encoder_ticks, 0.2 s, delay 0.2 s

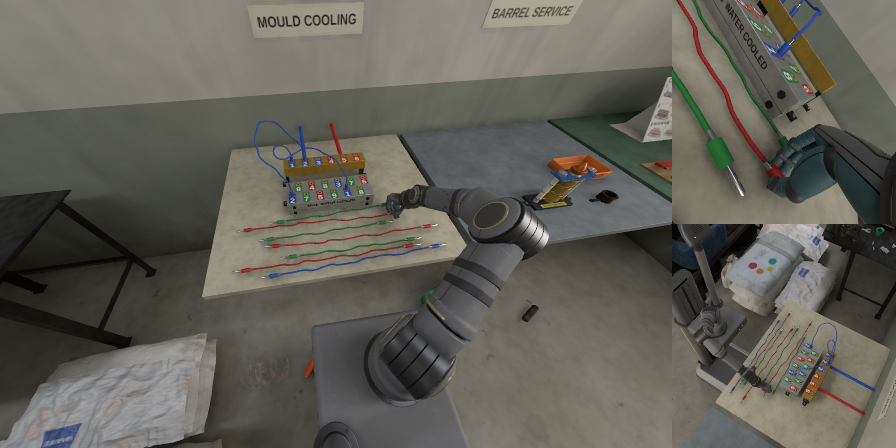R joints 57 52 43 94 -28 13 -28, 566 -161 12, 5 -8 -100, 97 25 3, 8, tips 11 26 104, 20 47 105, 6 47 104. Torso joints 558. Base. Head -9 52. Camera 11 147 674, 62 -9 -78, -15 -99 0
2698,2642,2533,3117,1734,2196,1733,8,11,26,104,20,47,105,6,47,104,558,0,0,2048,1951,2634

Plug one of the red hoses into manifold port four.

2711,2597,2558,3139,1750,2216,1743,0,15,50,94,18,36,100,5,39,100,558,0,0,2048,1951,2634
